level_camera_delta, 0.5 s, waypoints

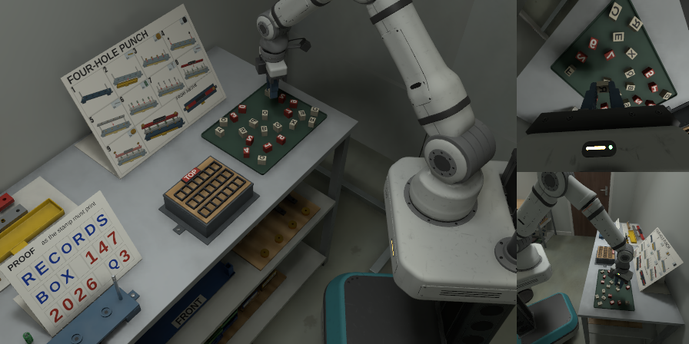R 47 1093 1260, 0 100 0, 27 0 -96, 21. Base. Camera 1948, 1 75 66, 100 -1 0

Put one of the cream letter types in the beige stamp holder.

R451479414494596497479 B500500500
